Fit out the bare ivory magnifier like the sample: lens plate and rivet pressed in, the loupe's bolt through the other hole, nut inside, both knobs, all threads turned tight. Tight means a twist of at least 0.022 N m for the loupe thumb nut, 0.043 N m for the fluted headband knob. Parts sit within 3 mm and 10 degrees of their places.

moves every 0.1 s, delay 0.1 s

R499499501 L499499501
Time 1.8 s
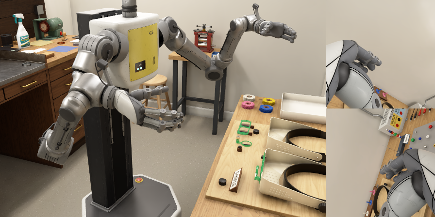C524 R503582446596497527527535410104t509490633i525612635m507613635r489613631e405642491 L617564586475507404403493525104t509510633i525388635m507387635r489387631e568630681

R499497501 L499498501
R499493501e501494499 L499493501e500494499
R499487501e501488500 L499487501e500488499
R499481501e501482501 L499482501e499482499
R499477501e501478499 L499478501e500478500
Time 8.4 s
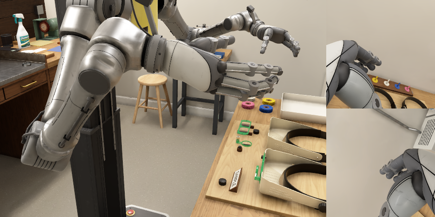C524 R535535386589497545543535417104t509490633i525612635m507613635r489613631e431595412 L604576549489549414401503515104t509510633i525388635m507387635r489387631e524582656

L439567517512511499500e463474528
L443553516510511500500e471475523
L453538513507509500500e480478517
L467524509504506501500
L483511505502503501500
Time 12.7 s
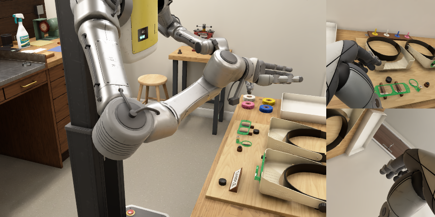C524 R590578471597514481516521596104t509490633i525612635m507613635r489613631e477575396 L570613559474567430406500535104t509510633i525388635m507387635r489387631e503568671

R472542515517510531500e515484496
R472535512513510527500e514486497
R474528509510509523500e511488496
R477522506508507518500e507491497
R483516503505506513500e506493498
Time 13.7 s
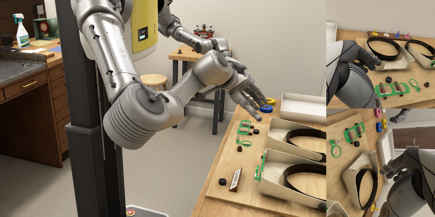C524 R571603478566571475530505595104t509490633i525612635m507613635r489613631e484567394 L570613559474567430406500535104t509510633i525388635m507387635r489387631e503568671

hold
Li499500500m500502500
Li497500500m499521498r499511501
Li494500500m498547484r499545493
Li493500500m500557458r500563468
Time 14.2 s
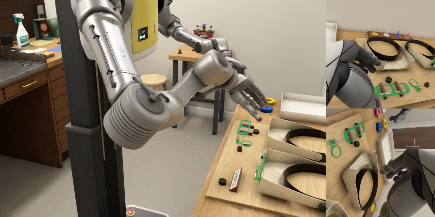C524 R571604478566571475531505595104t509490633i525612635m507613635r489613631e484567394 L570613559474567430406500535098t509510633i523388635m506403634r488396632e503568671

Lm502539455r501551444
Lm502515469r502522452
hold
Lm500501493r500499492
hold
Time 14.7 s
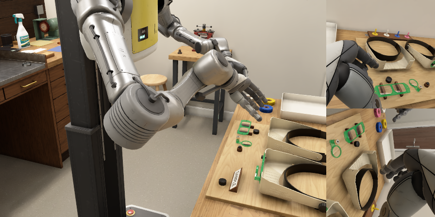C524 R571604478566571475531505595104t509490633i525612635m507613635r489613631e484567394 L570613559474567430406500535073t509510633i517389635m507453584r489457573e503568671

Lm500500497r500500499
Rr499489501
Rr499455493
Ri501500500r500438468
Rr501449444
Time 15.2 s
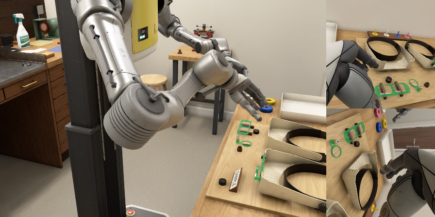C524 R571604478566571475531505595104t509490633i525612635m507613635r487579628e484567394 L570613559474567430406500535073t509510633i517389635m507453580r489457571e503568671

Rr502478452
hold
Rr500500492
Rt500502501i500499500 Lt500498501i499501500
Rt501506501i500496501m500496500 L502504497t501494501i500504501
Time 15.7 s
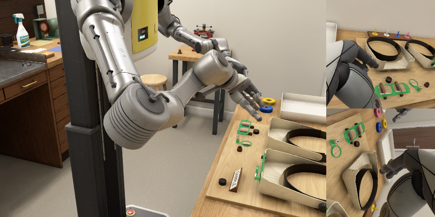C524 R571604478566571475531505595104t509490633i526612635m507613635r489543572e484567394 L570613559474567430406500535073t509510633i517389635m507453580r489457571e503568671

Rt501509501i500493501m500493500 L507511493t502491500i500506500
Rt502510500i500491500m500490500 L514522488t502490500i500507499
Ri500490500m500490500 L520531483t501494499i500507499
Ri500491499m500490500 L521533481t501495499i500507499
Rt500502499i500490500m500490500 L519529483501500499500t501493500i500509500
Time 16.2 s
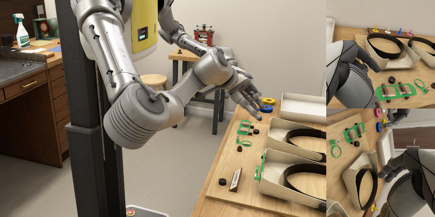C524 R571604478566571475531505595081t511503634i526599636m506600635r489543571e484567394 L577623554473566430406500535054t511498634i516402635m507453580r489457571e508576665

Rt501506500i500490500m500489500 L514522488t502491500i500506500
Rt501509500i500490500m500489500 L509515492t501495500i500505500
Rt502510500i500490500m500489500 L505510494t501496500
Rt502510500i500489500m500489500 L504508495t500495500i500507500m500500499
Rt502511500i500495500m500495500 L503505497t501481498i501519498m500500497r500500497
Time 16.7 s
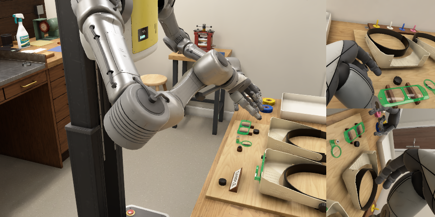C524 R571604478566571475531505595054t512513634i526582636m506583635r489543571e484567394 L583633548474567431406500535040t512489634i516411635m507453580r489457571e514584657

Rt502510500i500495500m500495500 L501502498t500499500i500499500m500500501r501500500
Rt500505499i500495499m500496499 Lm500500501r500500501
Rt502524494i498484496m500485495r500501498
Rt500500501i500500501m500499500r500501500
Rt499497501i500504501
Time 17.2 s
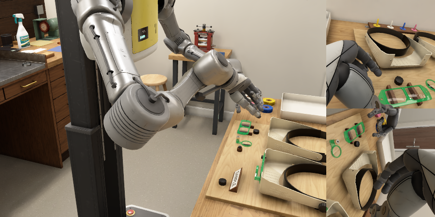C524 R571604478566571475531505595018t516534631i525568633m506569633r489544570e484567394 L584634548474567431406500535038t513486634i516412635m507453580r489457571e514586656

Rt498492502i501507501
R498498499
hold
hold
hold
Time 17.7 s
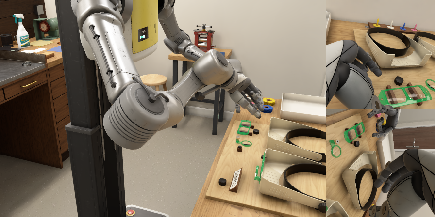C524 R571603478566571475531505595033t515526634i526575635m506575635r489544571e484567394 L584634548474567431406500535038t512487634i516411635m507453580r489457572e514586656

L498505498t500498500i500502500
L497511495
L497516492t500492500i500508500m500500499r500500498
L497517492500500500500t500499500i500502500m500500501r501500500
L497515493t500498500i500504500m500500501r501500500
L497510496t500501500i500498500r500500501
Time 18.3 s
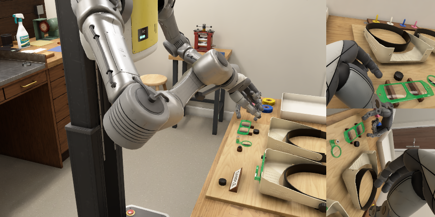C524 R571603478566571475531505595033t515526634i526575635m506575635r489544571e484567394 L583640545474567431406500535031t513482634i516417635m507453580r489457571e514590653

L498505498i500499500
hold
hold
Lt500499500i500501500
Lt501496500i500505500
hold
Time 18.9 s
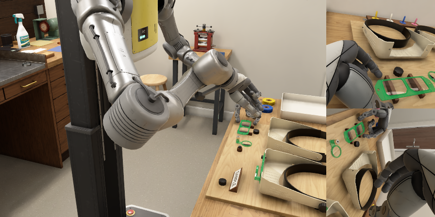C524 R571603478566571475531505595033t515526634i526575635m506575635r489544571e484567394 L583643544474567431406500535031t513482634i516416635m507453581r489457571e513591651

Lt501496500i500505500
Lt501497500i500504500
Lt501497500i500504500
Lt501497500i500504500
Lt500500501i500501500
Lt500494499i500506499m500500499r500500499
Lt501486497i501514497m500500496r500500497
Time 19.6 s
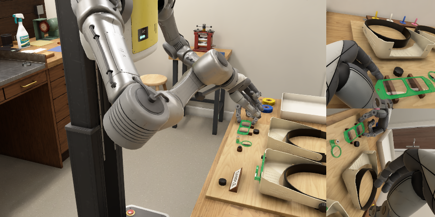C524 R571603478566571475531505595033t515526634i526575635m506575635r489544571e484567394 L583643544474567431406500535023t514477634i517423636m507453581r489457571e513591651

Lt501480495i502519495
Lt501482495m500500496r500500497
Lt501480495i503521494m500500497r500500497
Lt501480495m500500497r500500497
Lt501480495m500500497r500500497
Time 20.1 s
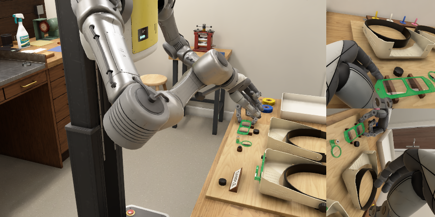C524 R571603478566571475531505595033t515526634i526575635m506575635r489544571e484567394 L583643544474567431406500535020t514475634i516425635m507453575r489457567e513591651

Lt501480495m500500497r500499497
Lt501480495m500500497r500499497
L499497500t501480495m500500497r500499497
L499488500t501480495m500500497r500499498
L499478498501500500500t501480495m500499498
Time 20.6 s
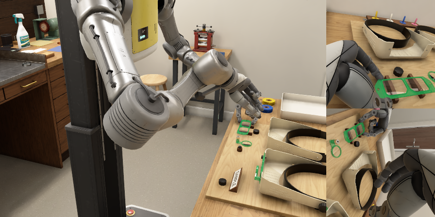C524 R571603478566571475531505595033t515526634i526575635m506575635r489544571e484567394 L583643544474567431406500535020t514475634i516425635m507453570r489456562e513591651

L503467490504502499500t501480495r500498499
R499500502499500500500 L507460479508504497500t501480495m500499499
R502502508494501499500 L513456465515507495500t501480495
R506505516487501498500 L516456454520509493500t501480495
R511509527478502498500 L519456449522510492500t501480495
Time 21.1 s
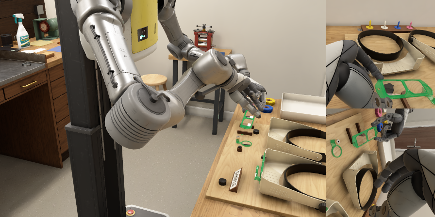C524 R571604479566570472531508595033t515526634i526575635m506575635r489544571e486568395 L585627536473576441408499540020t514475634i516425635m507452568r489453560e522592647

R514512536471504497500 L520459448522511492500t501480495
R516514544466504496500 L520467445524512491500t501480495
R517514545464504496500t500501500m500499500 L519475442525512491500t501480495
R514511534471503497500t501504500i500496500m500497500e550501566 L518482444524511491500t501480495
R511508520480502498500t501515497i499494499m500494498r500500499 L515487451521510492500t501480495
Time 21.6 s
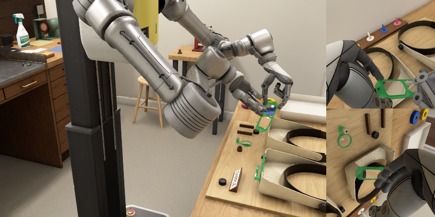C524 R580609496567543439538551577033t515526634i526575635m506575635r489544571e517576424 L596610510479596482417492556020t514475634i516425635m507451568r489453560e563585616

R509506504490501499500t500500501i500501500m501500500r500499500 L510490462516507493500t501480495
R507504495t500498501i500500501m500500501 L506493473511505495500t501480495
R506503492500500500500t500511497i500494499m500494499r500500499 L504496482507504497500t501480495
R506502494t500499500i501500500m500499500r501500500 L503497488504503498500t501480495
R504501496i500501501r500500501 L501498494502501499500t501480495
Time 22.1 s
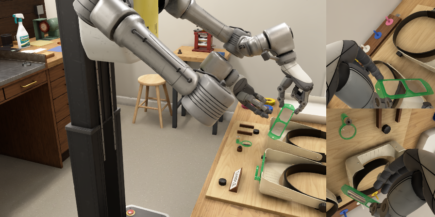C524 R585612498566529431540564565021t516534633i525571635m507570635r489543571e525575435 L603607493488599511424484562020t514475634i516425635m507451568r489453560e577574590

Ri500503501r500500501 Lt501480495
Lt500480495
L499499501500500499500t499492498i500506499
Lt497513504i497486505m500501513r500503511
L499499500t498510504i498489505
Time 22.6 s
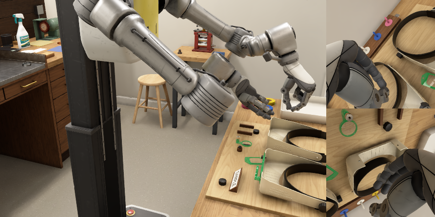C524 R586613497566529431540564565026t515530634i525572635m507571635r489543571e524575434 L603606492489599513424484563000t518457630i519444630m507452568r489453560e578573587

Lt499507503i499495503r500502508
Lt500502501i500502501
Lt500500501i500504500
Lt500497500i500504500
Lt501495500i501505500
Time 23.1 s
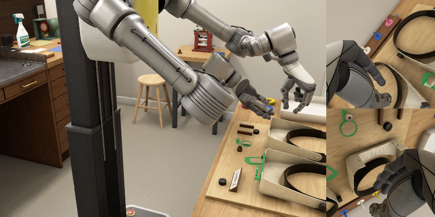C524 R586613497566529431540564565026t515530634i525572635m507571635r489543571e524575434 L603606492489599513424484563007t516467634i517436635m507453580r489457571e578573587

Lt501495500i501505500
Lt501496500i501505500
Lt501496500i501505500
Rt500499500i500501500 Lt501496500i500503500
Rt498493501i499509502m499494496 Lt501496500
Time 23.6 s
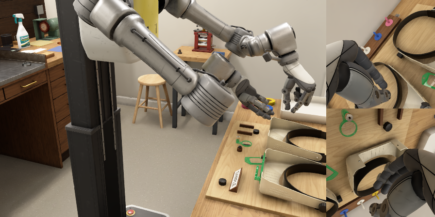C524 R586613497566529431540564565026t515530634i525572635m507571635r489543571e524575434 L603606492489599513424484563000t517461634i518443636m507453580r489457571e578573587

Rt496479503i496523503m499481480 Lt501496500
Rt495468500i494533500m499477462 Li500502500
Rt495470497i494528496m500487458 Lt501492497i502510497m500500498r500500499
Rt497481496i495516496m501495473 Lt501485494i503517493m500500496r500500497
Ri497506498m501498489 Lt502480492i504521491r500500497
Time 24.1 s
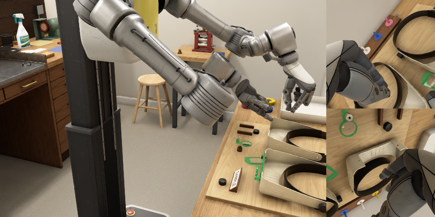C524 R586613497566529431540564566062t510498635i520606636m505548595r489543571e524575434 L603606492489599513424484563000t517457634i518444636m507453580r489457571e578573587

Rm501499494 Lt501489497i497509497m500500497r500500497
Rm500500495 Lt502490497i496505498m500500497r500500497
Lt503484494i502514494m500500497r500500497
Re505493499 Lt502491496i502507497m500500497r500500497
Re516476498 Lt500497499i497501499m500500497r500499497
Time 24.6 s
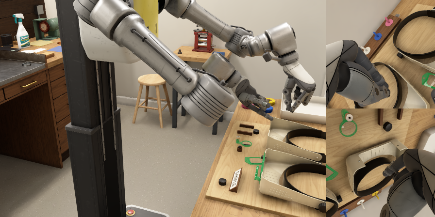C524 R586613497566529431540564566073t509490633i517612634m507547581r489543571e524575434 L603606492489599513424484563000t517456634i522446635m507452574r489457566e578573587

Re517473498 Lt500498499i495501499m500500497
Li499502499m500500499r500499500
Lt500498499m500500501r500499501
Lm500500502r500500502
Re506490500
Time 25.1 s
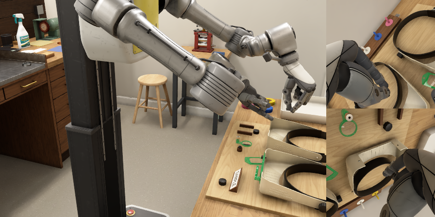C524 R586613497566529431540564565073t509490633i517612634m506547580r489543571e529567433 L604606492489599513424484563000t517457634i520444635m507452571r489455564e578573587

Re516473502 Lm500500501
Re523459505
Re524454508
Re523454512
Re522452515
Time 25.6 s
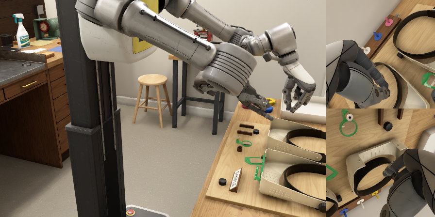C524 R586613497566529431540564565073t509490633i517612634m506547580r489543571e537553435 L604606492489599513424484563000t517457634i520444635m507452573r489456565e578573587

Rt501504501i500499500e519455518
R497498498505503500500t501508501i499496501e509472506 L502497507t499503500i499497501m500500502r500500501
R495499496512506499500t501510501i499493501 L507495517t497517501i498481503m500501504r500501504
R493499491521511498500t502510500i500491500 L513492529t496527500i498470501m500500506r500501506
R490499488529514497500t502510499i500490500e477519460 L518490537t496524500i498473499m500500505
